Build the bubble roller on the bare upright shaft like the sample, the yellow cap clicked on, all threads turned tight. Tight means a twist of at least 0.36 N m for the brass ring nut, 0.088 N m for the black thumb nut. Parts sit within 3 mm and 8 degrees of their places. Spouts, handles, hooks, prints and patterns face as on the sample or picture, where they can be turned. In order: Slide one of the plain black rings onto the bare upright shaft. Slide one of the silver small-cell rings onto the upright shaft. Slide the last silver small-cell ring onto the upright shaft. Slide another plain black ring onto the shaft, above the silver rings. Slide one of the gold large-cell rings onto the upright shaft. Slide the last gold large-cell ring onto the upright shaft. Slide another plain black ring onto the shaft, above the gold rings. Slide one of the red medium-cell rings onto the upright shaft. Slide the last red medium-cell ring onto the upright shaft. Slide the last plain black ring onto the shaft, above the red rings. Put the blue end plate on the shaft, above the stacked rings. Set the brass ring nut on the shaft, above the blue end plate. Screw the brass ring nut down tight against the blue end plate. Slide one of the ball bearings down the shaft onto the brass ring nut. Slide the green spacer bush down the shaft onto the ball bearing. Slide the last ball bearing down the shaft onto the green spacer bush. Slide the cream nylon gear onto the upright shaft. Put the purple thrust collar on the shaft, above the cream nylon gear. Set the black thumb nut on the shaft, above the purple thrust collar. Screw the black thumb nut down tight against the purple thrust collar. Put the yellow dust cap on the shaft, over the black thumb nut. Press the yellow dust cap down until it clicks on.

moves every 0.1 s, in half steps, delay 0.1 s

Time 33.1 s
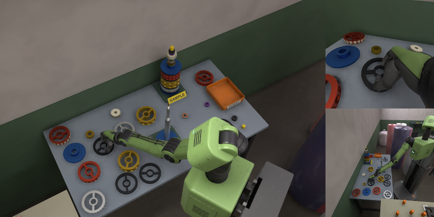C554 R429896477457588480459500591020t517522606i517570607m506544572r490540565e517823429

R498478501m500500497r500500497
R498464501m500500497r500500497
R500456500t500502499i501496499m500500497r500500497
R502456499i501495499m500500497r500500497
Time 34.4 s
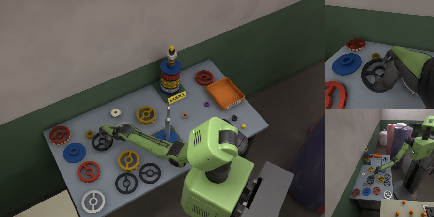C554 R429883478457588481460500591020t517522607i517570609m506545563r490542556e522827427

R502452499e504462499
R502448499e504462499
R502456499e502460499
R500458500e500460500
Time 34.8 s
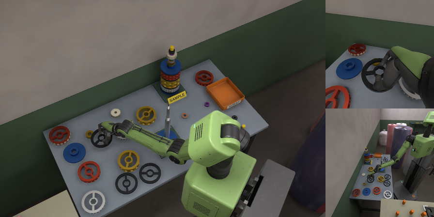C554 R429874478457588481460500591020t517522607i517570609m506545563r490543556e523819426

R500460500e500460500
R500458500e500460500
R499460498e500460500
R500460500e500460500
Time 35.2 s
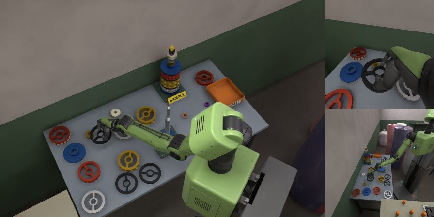C554 R429865478457588481460500591020t517522607i517570609m506545563r490543556e523810426

R500460500e500460500
R500460500e500460500
R500466500e500460500
R500480500e498466501
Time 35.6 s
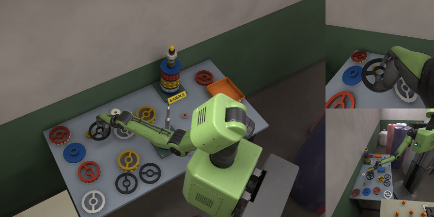C554 R429856478457588481460500591020t517522607i517570609m506545563r490543556e523801426

hold
hold
hold
hold
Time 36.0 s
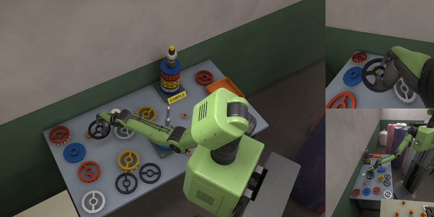C554 R429854478457588481460500591020t517522607i517570609m506545563r490543556e522797427

hold
B500500497
B500500487
B500500478
B500500478
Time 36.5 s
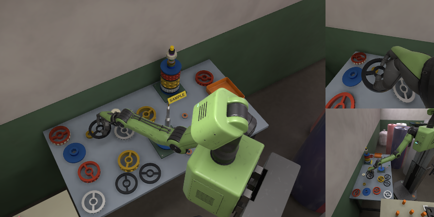C554 R431854479456588481461500592020t517522607i517570609m506545563r490543556e523797427

hold
hold
hold
R499498498
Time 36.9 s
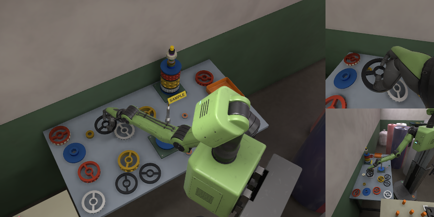C554 R436854484456588483465500594020t517522607i517570609m506545563r490543556e526797428

hold
hold
hold
hold
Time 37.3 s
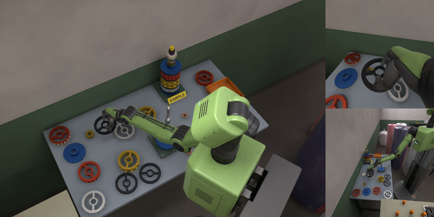C554 R436854484456588483464500593020t517522607i517570609m506545563r490543556e526797428

R520478502500504500500
R541456503499508503500
R561438505499512503500
R571428504499514503500
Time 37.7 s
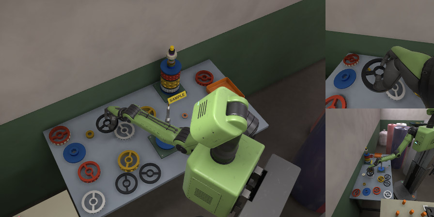C554 R440850484455588484467500594020t517522607i517570609m506545563r490543556e531800426

R575422504499514503500
R575424502499516503500t501503499i501494497
R574424500499516503500
R576422500501516502500
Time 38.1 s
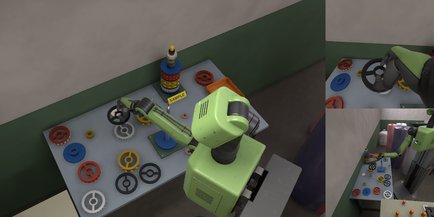C554 R456834486451587489478500598020t517522607i517570609m506545563r490543556e546805425

R573420499501516502500
R573420497501518502500
R575420496501520502500
R576424494503520503500
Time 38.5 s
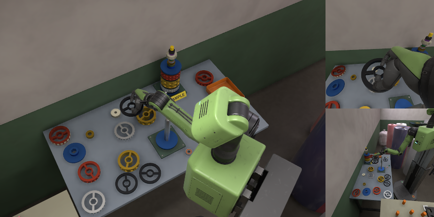C554 R472816485449586496491499600020t517522607i517569608m506545563r490543556e559806428

R582432492503520503500
R590444491505522503500
R596464491504524501500
R600486490502524499500
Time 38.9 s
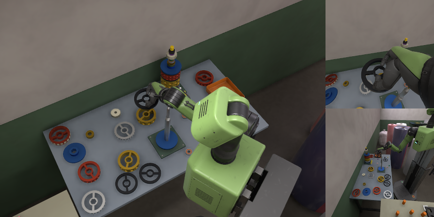C554 R490802484447584507507496600020t517522607i517569608m506545563r490543556e574802435

R596512491498524501500
R585536490496520501500
R551552495496504501500
R515562499496490501500
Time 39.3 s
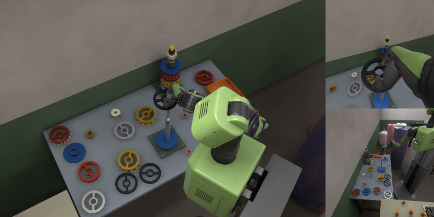C554 R511804482448584515523497597020t517522607i517569608m506545563r490543556e599791440

R498566501497484499500
R497566499499480498500
R500564500500480500500
R502564499500482500500
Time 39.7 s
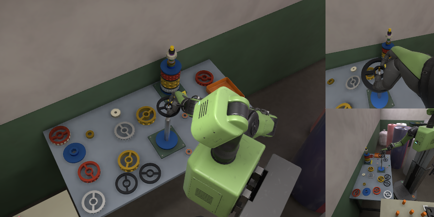C554 R513818482447584508513499599020t517522607i517569608m506545563r490543556e608787437

R502560499500486500500
R500550500500488500500
R499528498
hold
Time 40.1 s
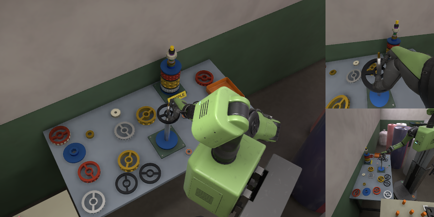C554 R513831482446584502501499600020t517522607i517569608m506545563r490543556e609789432

hold
hold
hold
R498508501500498500500
R499518503
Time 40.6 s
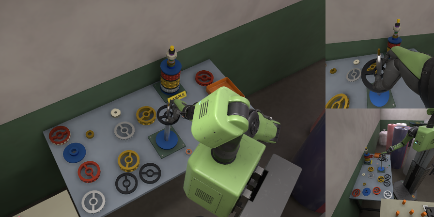C554 R513832482446584501501499600020t517522607i517569608m506545563r490543556e609789431

R501522502502496499500
R500520500502494499500
R499522498502492499500
R499524498503492497500
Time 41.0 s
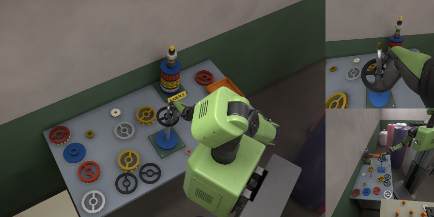C554 R513836482446584500497498600020t517522607i517569608m506545563r490543556e608791429

R500522500
R500520500500498500500
R502520499498500501500
R502520499
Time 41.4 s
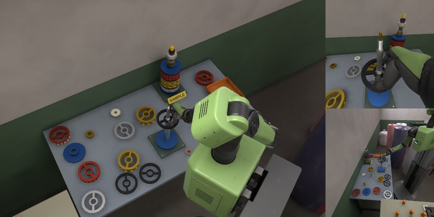C554 R513842482447585499493497600020t517522607i517569608m506545563r490543556e607793427

R500524500498502501500
R500528500496504501500
R500540500496502499500
R500552500
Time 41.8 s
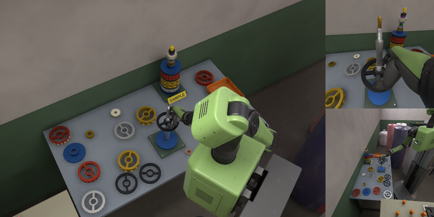C554 R513848482447585498495499600020t517522607i517569608m506545563r490543556e605795424

R500568500498498501500
R500578500500496500500
R500584500
R500584500500496500500
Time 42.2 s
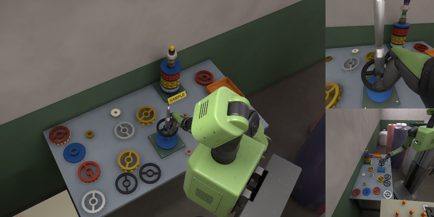C554 R513862482447585496493501600020t517522607i517569608m506545563r490543556e599800420

R500578500
R501568502
R501556502
R501542502
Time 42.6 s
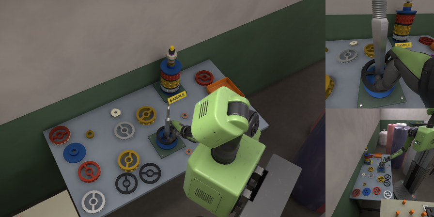C554 R512880482447584495491501600020t517522607i517569608m506545563r490543556e589804418

R502528499
R502520499t499504498
R500510500
R500502500
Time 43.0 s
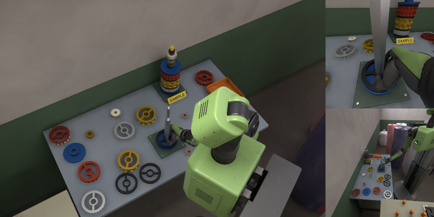C554 R513887482447584495491501600020t517522607i517569608m506545563r490543556e584806418

hold
hold
Rt500502499i500497499
Rt501500500i500499500
R500502500t500498500i500502500
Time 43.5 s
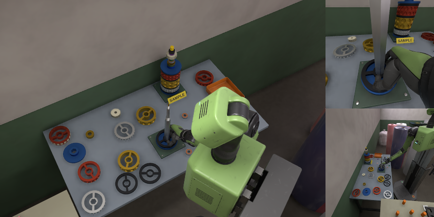C554 R513887482447585495491501600020t517522607i517569608m506545563r490543556e584806418

R500502500t499497500i500503500
Rt499495500i500505500
Rt499497500
hold
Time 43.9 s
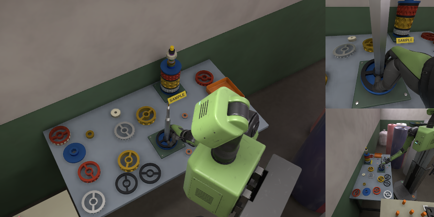C554 R513888482447585495491501600026t517518607i517573608m506545563r490543556e584806418

hold
R500492500
R503476501
R515466501i499501500m500499504r500499503
R534466501m500500506r500499505
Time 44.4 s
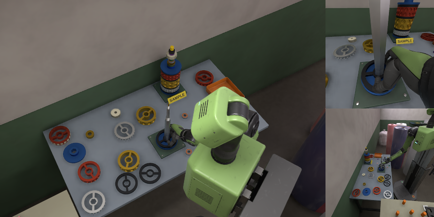C554 R513885483447585495491501600027t516518607i517574608m506545563r490543556e585805418

R552470499t500498500i499503500m500500506r500499506
R565474499502498499500m500500506r500499506
R564468483503492501500m500499505r500499505
R551454456503484503500
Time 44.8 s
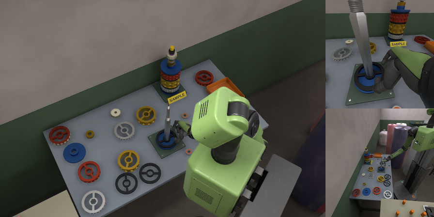C554 R524879483447585495491500600030t517516607i516577608m506544570r490541562e598800419

R538442437501480504500
R531438430499478504500m500500501
R530438431499476503500r500500501
R528438432497474503500
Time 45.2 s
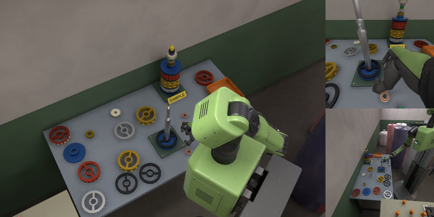C554 R533867471447584489477498597030t517516607i516577608m506544574r490541565e616789417

R521444438494476502500
R517456450494480502500
R513472468496486501500
R506486487
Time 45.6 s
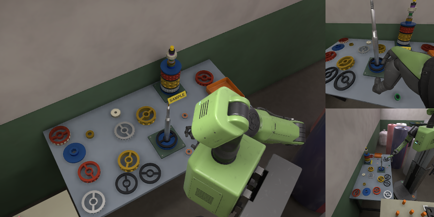C554 R538855457448583477461501592030t517516607i516577608m506544574r490541566e628775421

hold
hold
hold
hold
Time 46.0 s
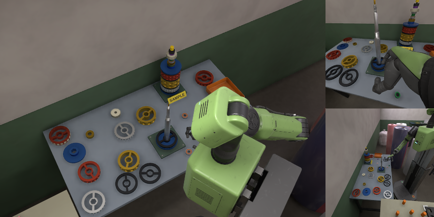C554 R538854455449582475458502591030t517516607i516577608m506544574r490541566e629773423

R500500500
B500500505
B500500513
B500500523
B500500532
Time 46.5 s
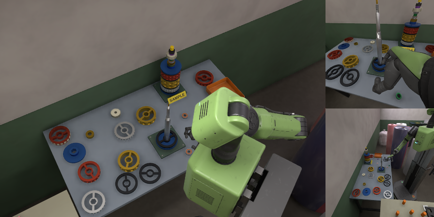C554 R536854455450582474456502590030t517516607i516577608m506544574r490541566e628773424

B500500542
R497500499 B500500549
B500500556
B500500562
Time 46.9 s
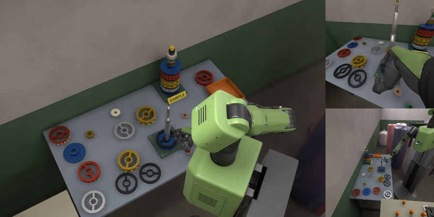C554 R523854452453582468445502583030t517516607i516577608m506544574r490541566e620773432

B500500568
B500500572
B500500577
B500500579
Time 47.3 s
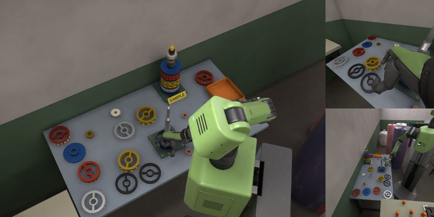C554 R503854444461582458428501570030t517516607i516577608m506544574r490541566e602773444

B500500580
R499498498 B500500580
B500500580
R500500500 B500500578
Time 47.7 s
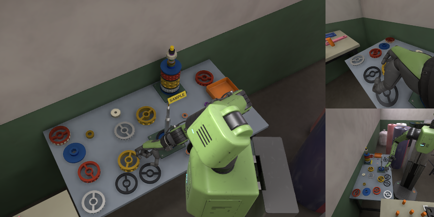C554 R483854429473582450414502550030t517516607i516577608m506544574r490541566e579773454

B500500575
B500500571
B500500566
B500500559
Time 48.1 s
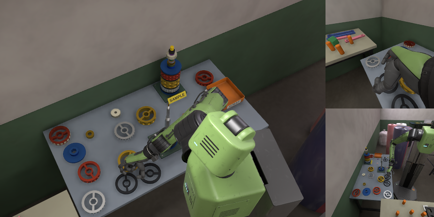C554 R468854411484582445404502530030t517516607i516577608m506544574r490541566e556773457

B500500552
B500500545
B500500537
B500500528
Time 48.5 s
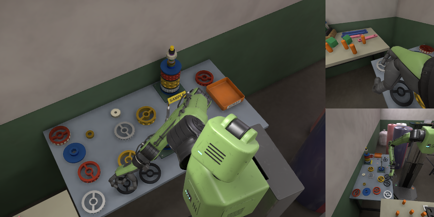C554 R461854398493582444401502515030t517516607i516577608m506544574r490541566e539773457

B500500519
R501500502 B500500509
hold
hold
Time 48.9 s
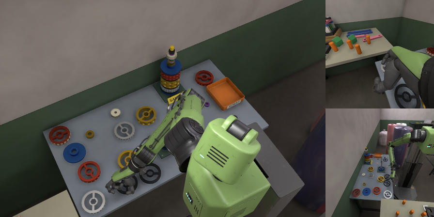C554 R459854393496582443400502510030t517516607i516577608m506544574r490541566e533773456

hold
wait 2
Rt500500501i500502502
Rt501495508i499508510
Rt501486515i498518515
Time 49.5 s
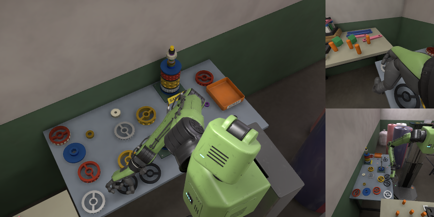C554 R459854394496582443401502510030t516516607i516578609m506544574r490541566e533773456

Rt497478514i499522512
Rt498479507i501516505
Rt499487501i501508500
Rt500494499
